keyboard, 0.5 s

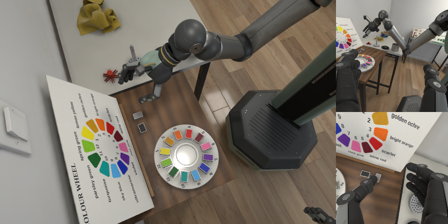R -102 587 311, -66 72 -21, -59 -32 74, 59, tips 0 -39 145, 23 37 146, 0 38 146, -23 37 147. L 384 522 10, -54 7 84, 83 -10 54, 126, tips 0 76 145, 23 -74 147, 0 -74 147, -23 -74 147. Camera 748, 0 93 37, 100 0 0

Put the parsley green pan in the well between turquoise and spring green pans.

R> f1 s2
